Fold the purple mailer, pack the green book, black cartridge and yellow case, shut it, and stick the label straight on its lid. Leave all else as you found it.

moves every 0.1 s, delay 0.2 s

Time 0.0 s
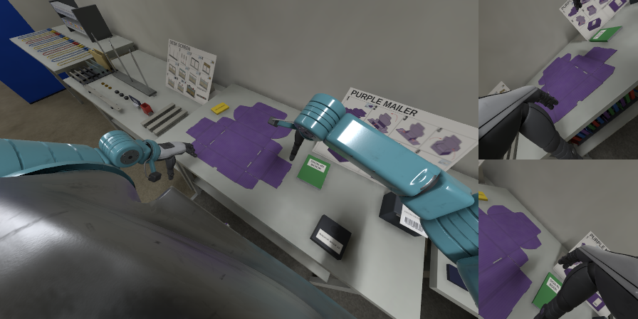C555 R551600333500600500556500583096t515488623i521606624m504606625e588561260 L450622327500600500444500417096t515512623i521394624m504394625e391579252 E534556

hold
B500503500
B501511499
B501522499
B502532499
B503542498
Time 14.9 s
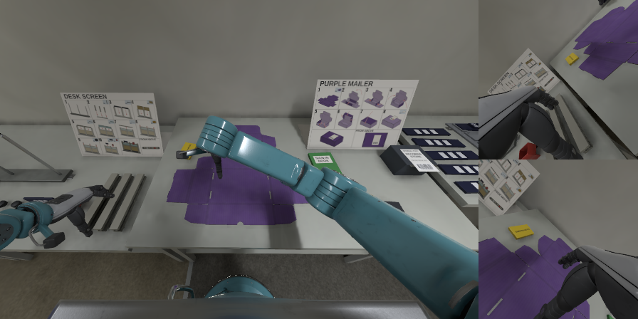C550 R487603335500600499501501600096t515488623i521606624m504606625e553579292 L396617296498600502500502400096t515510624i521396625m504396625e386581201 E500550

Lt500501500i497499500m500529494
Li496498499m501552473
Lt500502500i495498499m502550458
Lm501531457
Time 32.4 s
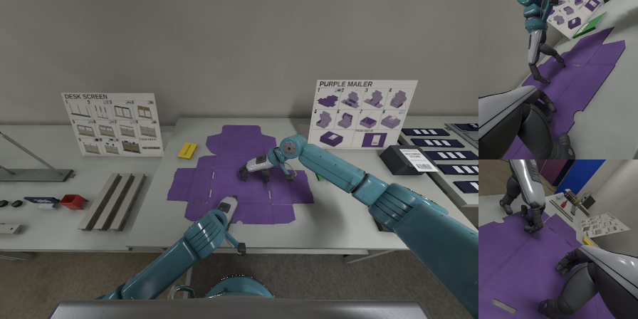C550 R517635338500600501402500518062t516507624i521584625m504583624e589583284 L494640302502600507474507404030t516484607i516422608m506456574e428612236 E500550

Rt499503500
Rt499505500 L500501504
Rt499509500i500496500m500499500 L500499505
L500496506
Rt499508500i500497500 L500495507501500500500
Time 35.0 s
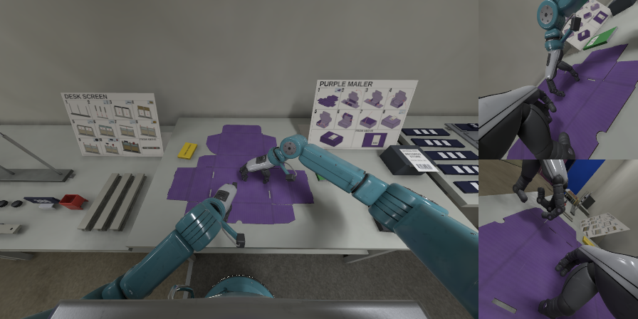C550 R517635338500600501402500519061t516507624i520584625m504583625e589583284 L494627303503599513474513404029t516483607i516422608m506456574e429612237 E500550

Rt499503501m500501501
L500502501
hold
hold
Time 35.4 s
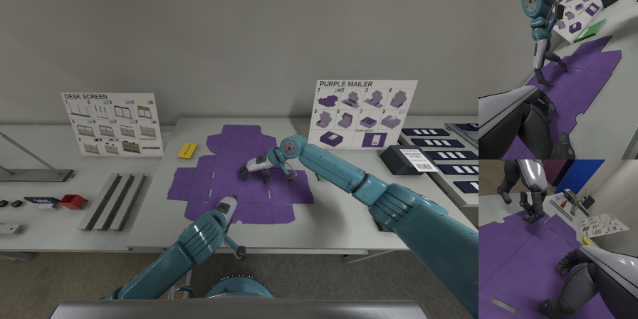C550 R517635338500600501402500519061t516507624i521584625m504583625e589583284 L494634299502600507474507404029t516483607i516422608m506456574e429612235 E500550

R504516496t499504500
R504513496t499506500i500498501
R504511497i500497501m500500501
R503510497
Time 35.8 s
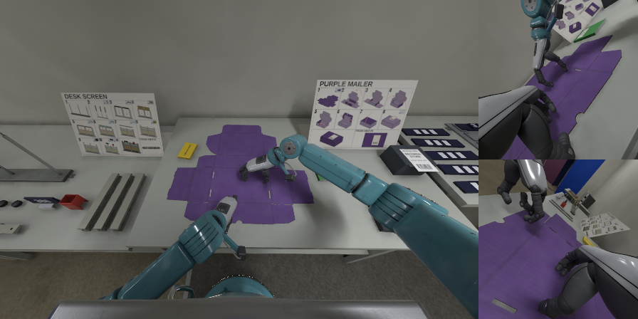C550 R517635338500600501402500519061t516508624i521585625m504583625e590583284 L494634299502600507474507404029t516483607i516422608m506456574e429612235 E500550

R502509497
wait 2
Rt500504500 B496500500
Ri501498500 B484501500
Rm501500500 B468501500
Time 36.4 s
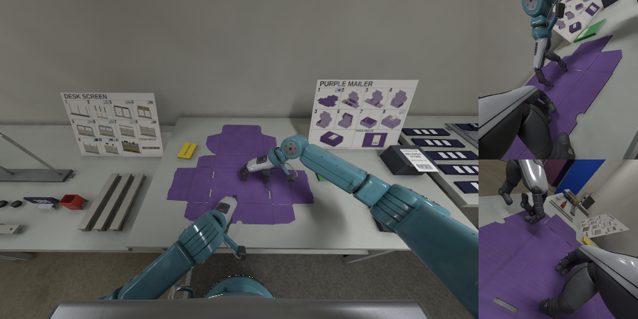C550 R518635337499600501402499519060t515508624i520584626m504583625e590583283 L494634299502600507474507404029t516483607i516422608m506456574e429612234 E500550

Rt503502500 B455500500
B449500500
B453501500
Rt503499501i501500500m500501500 B465501500
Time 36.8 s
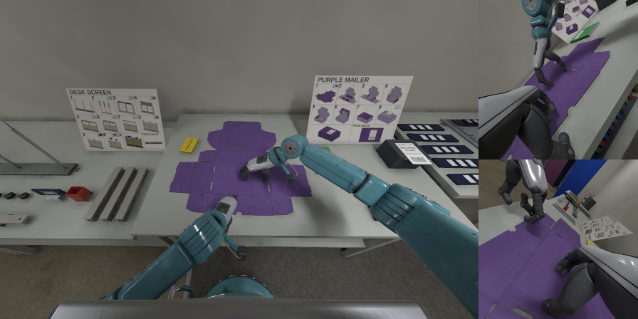C550 R518635338499600501402499518056t512512624i521583626m504583625e590583280 L494634299502600507474507404029t516483607i516422608m506456574e429612232 E500550

B481500500
R502509499
Rt504498500
hold
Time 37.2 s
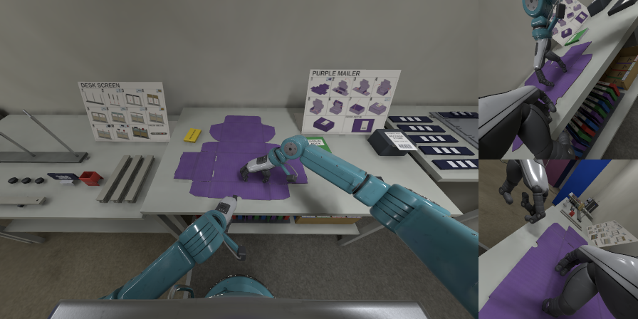C550 R518635338500600501402499518057t511512624i521583625m504584625e590583284 L494634299502600507474508404029t516483607i516422608m506456574e429612235 E500550

hold
Ri499501500
hold
hold
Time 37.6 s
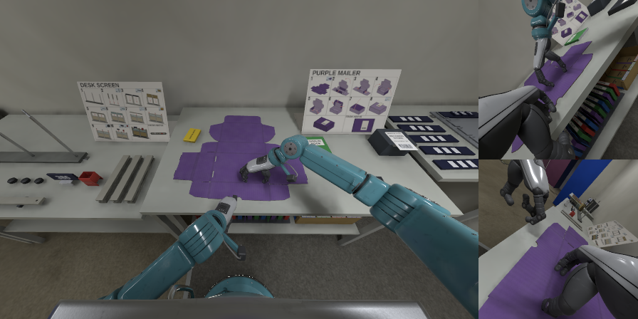C550 R517635337499600500402499518057t513511624i522583625m504584625e590583283 L494634299502600507474507404029t516483607i516422608m506456574e429612234 E500550

R506486505499505500500 L494486509499500500500
R513474510499510499500 L488475520
R520474516499514499500 L480479531498500501500
R524489517498517498500t500499500 L475492538496501501500
R526496518498519498500 L471500543496501501500
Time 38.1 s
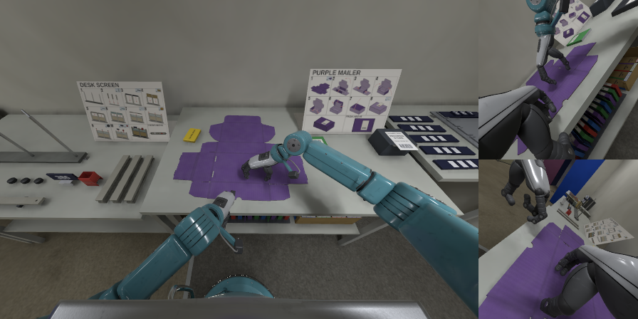C550 R521629339500600500404500526059t515510624i521584625m504584625e593580283 L490628304502600506474506404029t516483607i516422608m506456574e428611241 E500550

R526498519498519498500 L471501545497501501500
R527498518498519498500 L471501544497500501500
R527498518498519498500 L471501543497500501500
R526498519498519498500 L471502543497500501500
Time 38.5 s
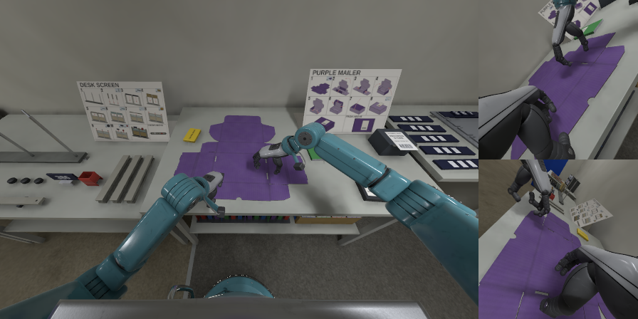C550 R532627346502600496414504551059t515510624i521584625m504584625e597578282 L479627321500600500472501404029t516483607i516422608m506456574e424608253 E500550

R526497519498519498500 L471501544497501501500
R526498519499518497500 L471501544496501501500
R526498518499518497500 L472501543497500501500
R527498518498519498500 L471502543497500502500
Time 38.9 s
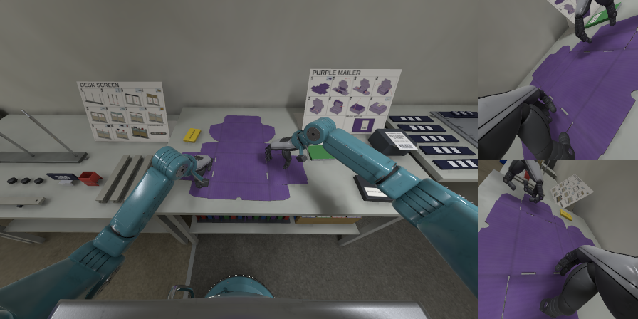C550 R543625354503600492431508572059t515510624i521584625m504584625e599576282 L467627339499600495472495404029t516483607i516422608m506456574e421602265 E500550

R527498518498519498500 L471501543497501502500
R526498519498519498500 L471501544497501501500
R526498519498519498500 L472501543497500501500
R526498518498519498500 L472502543497500501500
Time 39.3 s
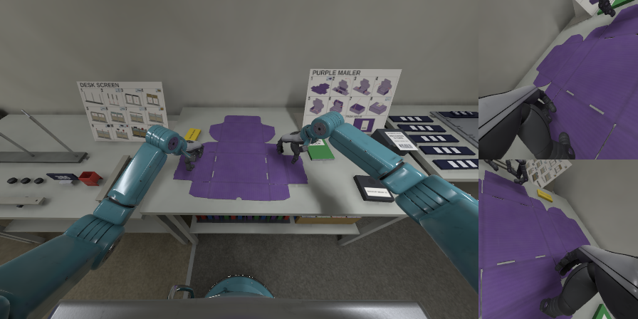C550 R554625361504599488453512587059t515510624i521584625m504584625e599574284 L455628357497599490471489405029t516483607i516422608m506456574e420593277 E500550

R525498517499517497500 L474502540497501501500
R516498511499511498500 L482501526
hold
R500500500
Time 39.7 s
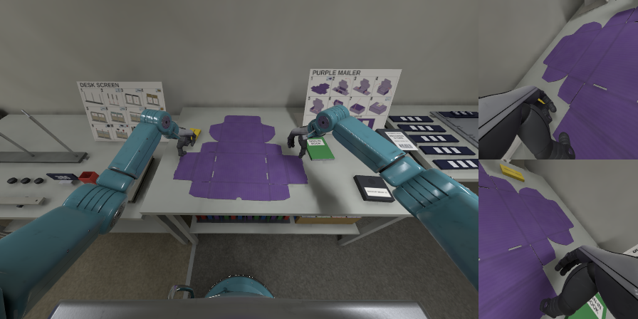C550 R564624369503599485477515596059t515510624i521584625m504584625e597572286 L444628374496599485470484406029t516483607i516422608m506456574e424581289 E500550

hold
hold
L500501500
R500501500 L500502500
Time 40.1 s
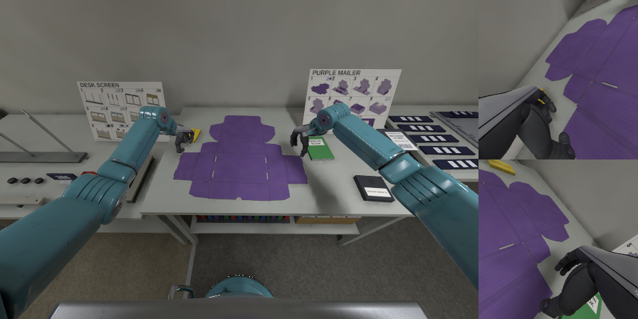C550 R565624369503599484479516596059t515510624i521584625m504584625e597572287 L443628375495599485470484406029t516483607i516422608m506456574e424581289 E500550

R500509500 L500509500
R500517500 L500517500
R500521500 L500521500
R500520500 L500520500
